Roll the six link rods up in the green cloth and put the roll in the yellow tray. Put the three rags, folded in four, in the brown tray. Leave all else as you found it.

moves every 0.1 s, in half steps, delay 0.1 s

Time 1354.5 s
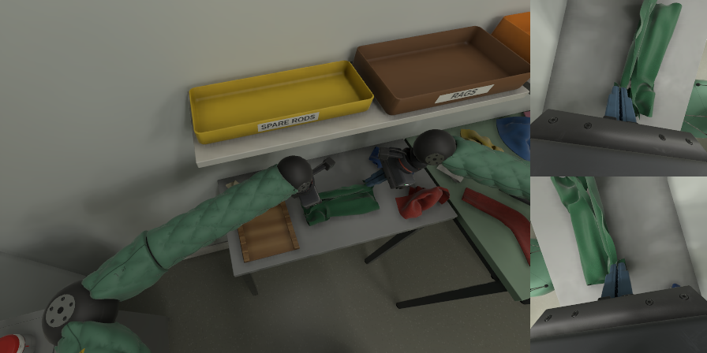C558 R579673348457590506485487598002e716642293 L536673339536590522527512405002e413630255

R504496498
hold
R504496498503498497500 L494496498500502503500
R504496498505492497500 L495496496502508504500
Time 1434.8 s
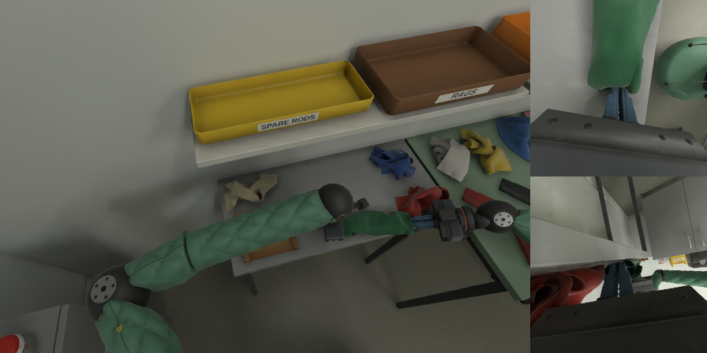C558 R604684319411544509490500401004e755639242 L546686314514599503504503400004e423640264

R500498497500500500509
hold
hold
R498496499
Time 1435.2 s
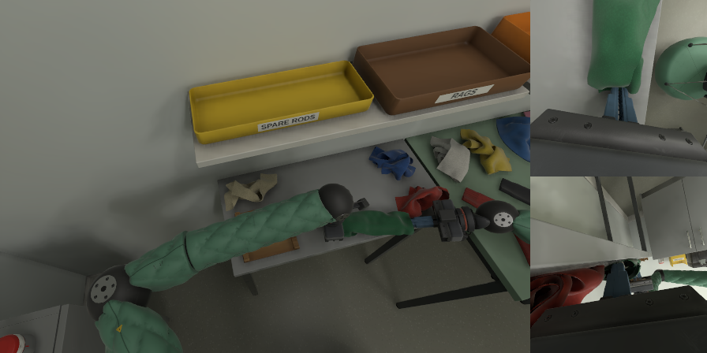C558 R604684319411544509490500401003e755639242 L546686314514599503504503400004e423640264

hold
hold
hold
R496496499
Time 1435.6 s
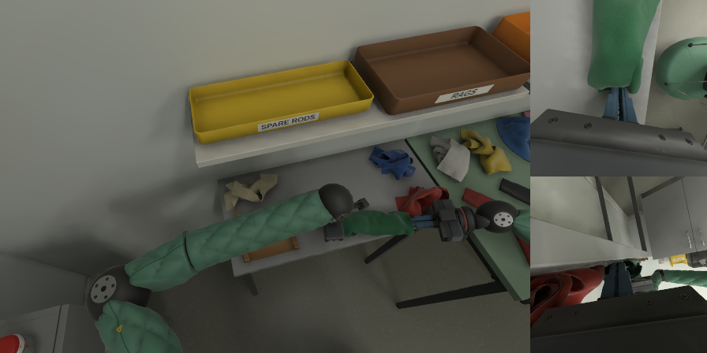C558 R604684319411544509490500401003e755639242 L546686314514599503504503400004e423640264

R494496500
R492498501501498498500
R490498499
R489498501500498500500
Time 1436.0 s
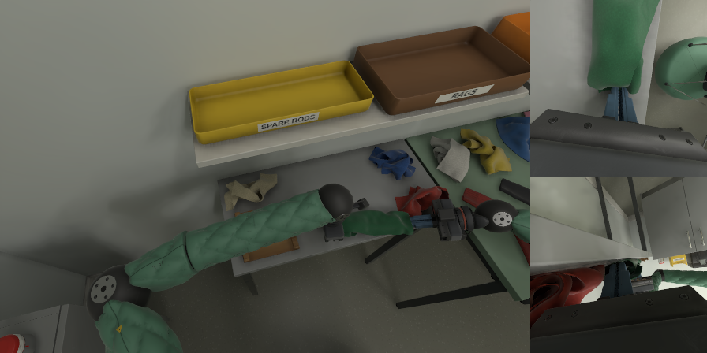C558 R603684320411544509491501400003e754639244 L546686314514599503504503400004e423640264

R489496501500496500500
R489496501
R487496500500498500500
R487498500500498500500
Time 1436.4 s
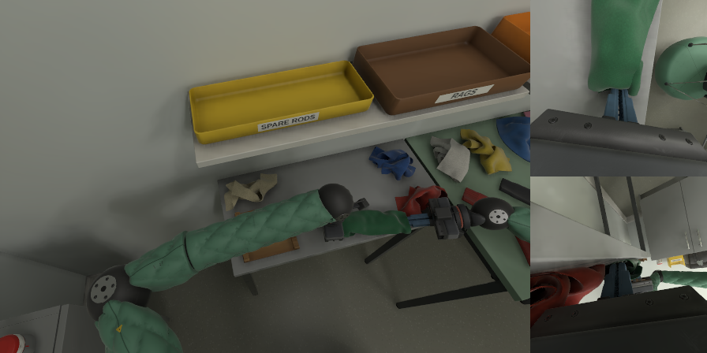C558 R602684320411544507493501400003e754640246 L546686314514599503504503400004e423640264

R484498500
R484498500500496500500
R484498500
R492498501
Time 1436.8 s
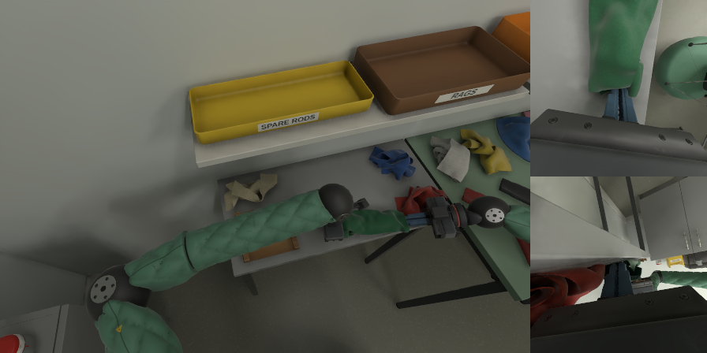C558 R599684321410544505495501400003e752642248 L546686314514599503504503400004e423640264

R493496499
hold
hold
hold
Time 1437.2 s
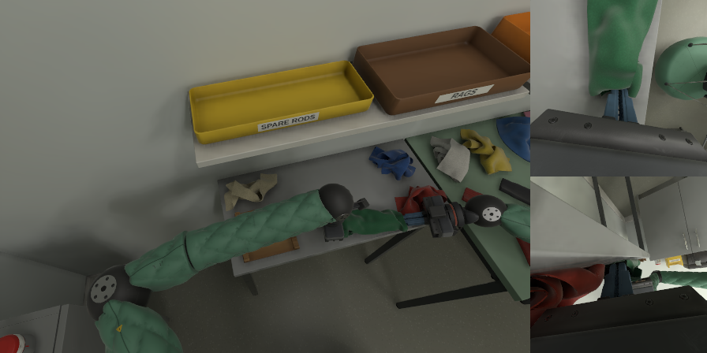C558 R598684321410544505495500400003e752642249 L546686314514599503504503400004e423640264

hold
L494486498
L490474496
L487464497
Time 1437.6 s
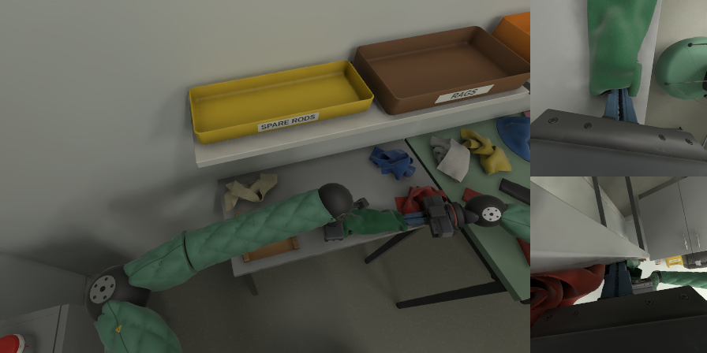C558 R598684321410544505495500400003e752642249 L546685314514599503504503400004e423640264

L488462495
L490462496
L493464496
L504466501e508480509
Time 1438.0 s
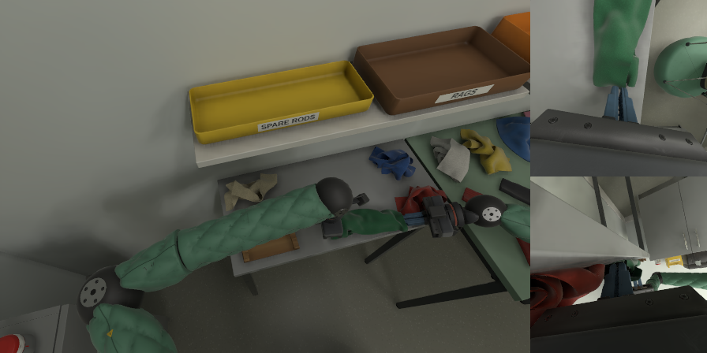C558 R598684321410544505495500400003e752642249 L544677314514599503504503400004e421636262

L516470506500500497500
L532474509498502496500
L542476513497502495500
L551480515498500493500
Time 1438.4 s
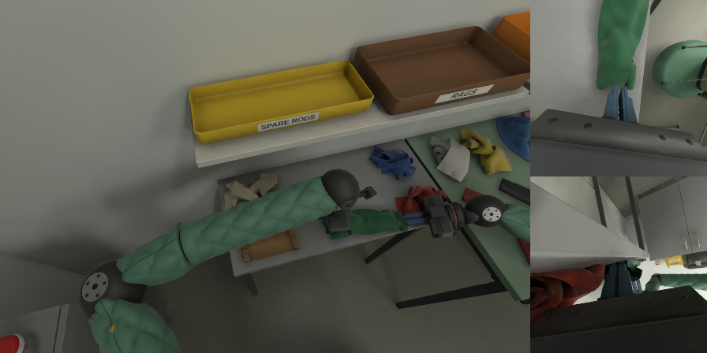C558 R598684321410544505495500400003e752642249 L549671316516599502503501400004e425633267

L555486516498500493500
L555492513500500494500
L556496514500500494500
L559498514500500494500
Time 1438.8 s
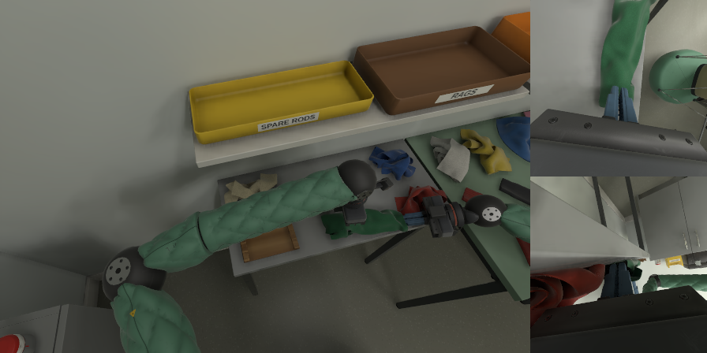C558 R598684321410544505495500400003e752642249 L561670320521598501504500400004e434634273

L563498515500500494500e552510535
L566500515500502494500e556508536
L568500516500502494500e559506535
L566500515500500494500
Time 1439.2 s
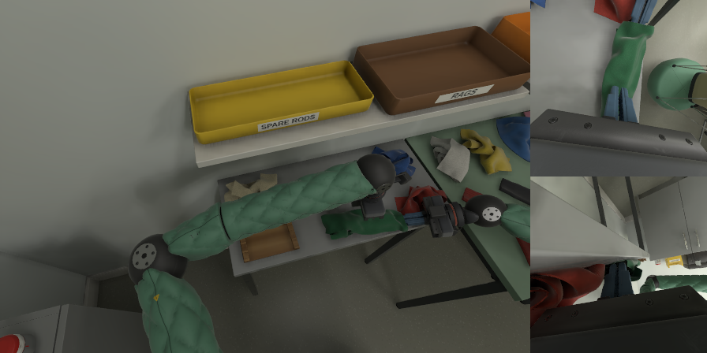C558 R598684321410544505495500400003e752642249 L573670323524597500503499400004e442634278

L560500513
L553502512501500496500
L549502511500500497500
L540504508
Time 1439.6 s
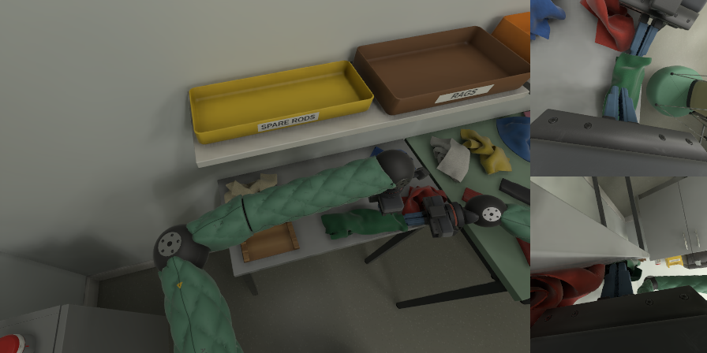C558 R598684321410544505495500400003e752642249 L586671326526596499503499400004e453636284

L537508506498500499500
L533514505
L530516505498502499500
L523514504
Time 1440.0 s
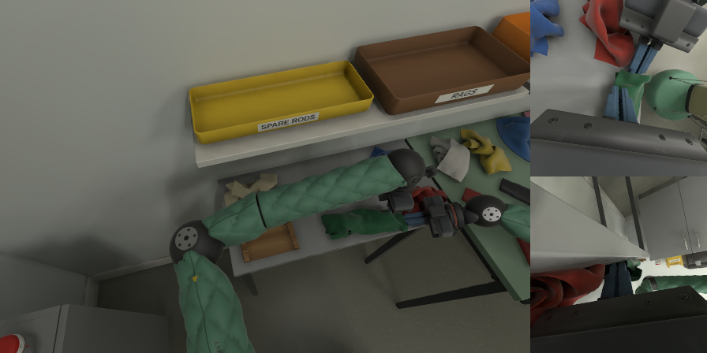C558 R598684321410544505495500400003e752642249 L594674328527596498502497400004e462638288

L517510502
L508506499
hold
hold
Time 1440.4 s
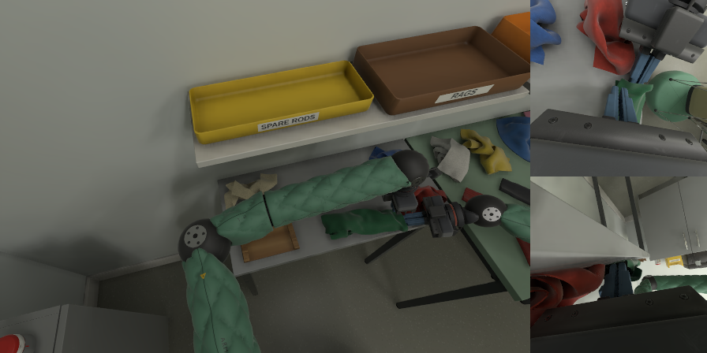C558 R598684321410544505495500400003e752642249 L597676328527596497502497400004e464639289

L498496499
hold
L501504498
L501510498
L501516498
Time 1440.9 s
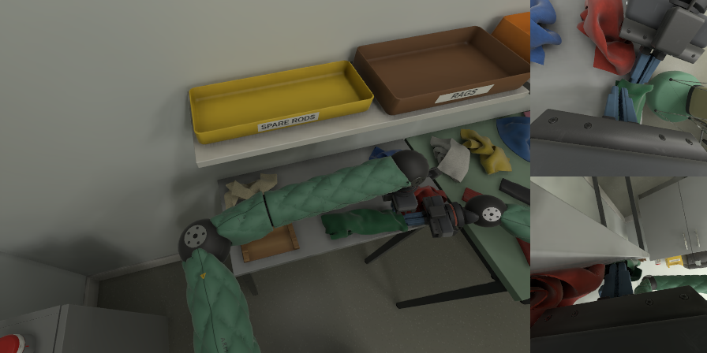C558 R598684321410544505495500400003e752642249 L597677329527596497502497400004e464640289

L501518498e507512501
L501518496e507512501
L501514496e507512501
L500512497e507514501
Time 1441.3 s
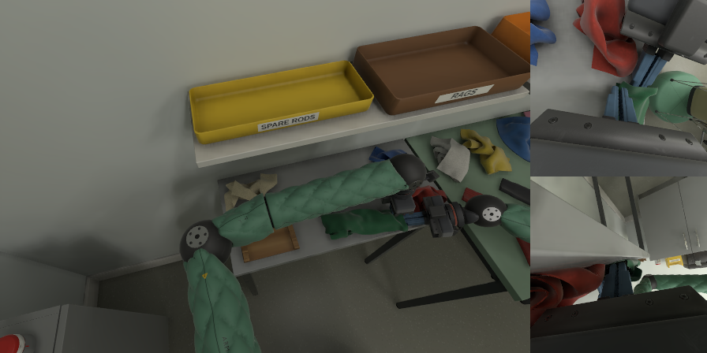C558 R598684321410544505495500400003e752642249 L598681329527596497502497400004e464641289

L498510499e507514501
L500508497e509510502
L500506497
L500504497
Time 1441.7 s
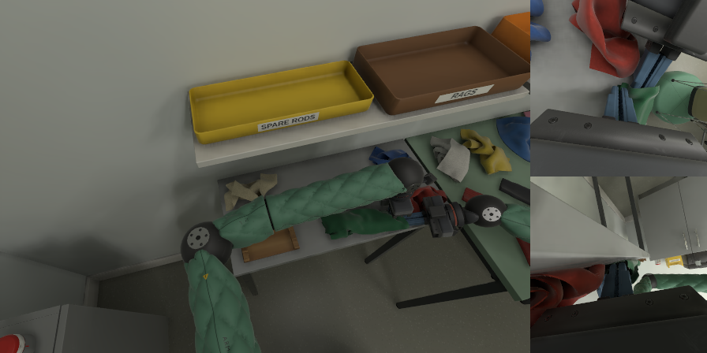C558 R598684321410544505495500400003e752642249 L598684328527596497502497400004e464643289

L498504496
L498504496
hold
L500500497
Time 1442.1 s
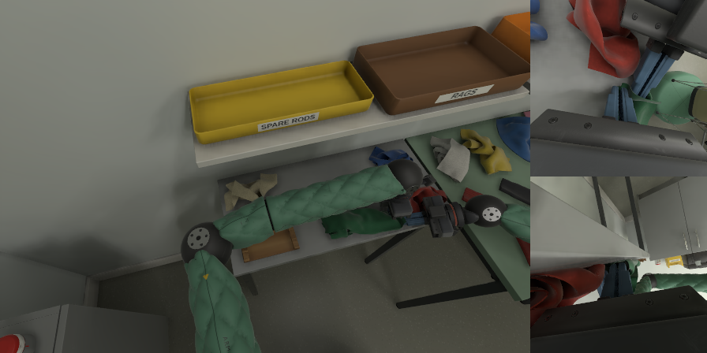C558 R598684321410544505495500400003e752642249 L598685328527596497502497400004e464643288

hold
hold
hold
hold
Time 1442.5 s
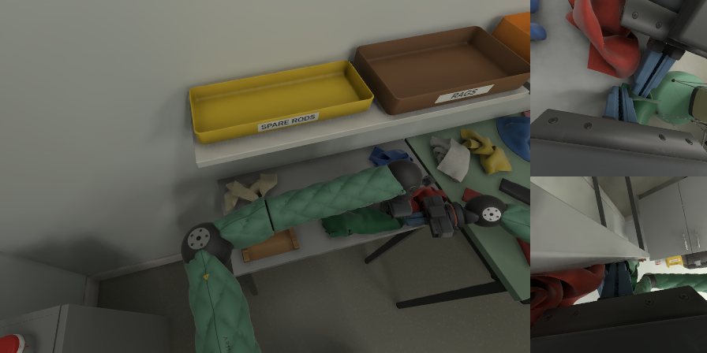C558 R598684321410544505495500400003e752642249 L598685328527596497502497400004e464643289

L498500499
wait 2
L500500497
hold
R497498497
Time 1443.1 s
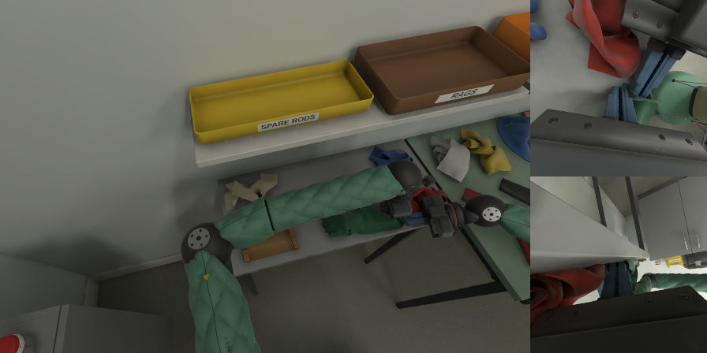C558 R598684321410544505495500400003e751642249 L598686328527596497502497400004e464644288

R494498498
R491498495
R490498494500500503500
R488498495
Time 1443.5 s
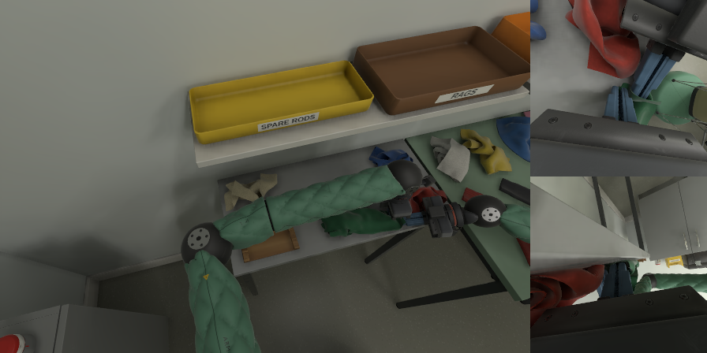C558 R597684320410544505495501400003e751643250 L598686328527596498502497400004e464644288

R488496495 L498500499
R488496495
R490498494
R490498494 L500500497
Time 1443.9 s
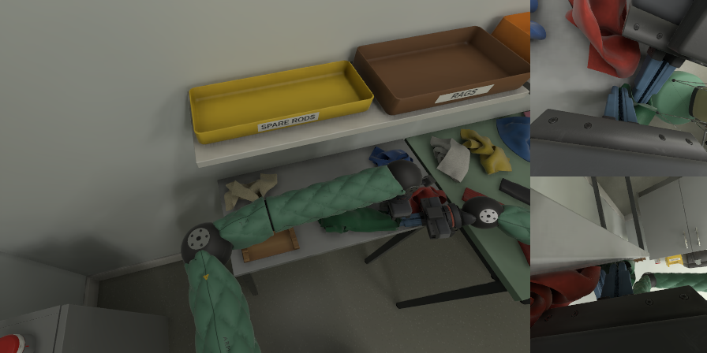C558 R596684320410543505495500400003e751643250 L598686328527596497502497400004e464644288

R491498495
R493498496
hold
hold
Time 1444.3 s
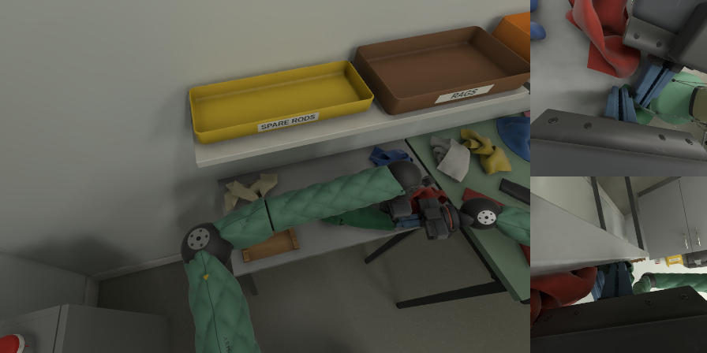C558 R594684319410543505495500400003e750644251 L598686328527596497502497400004e464644288

hold
hold
hold
R503496497
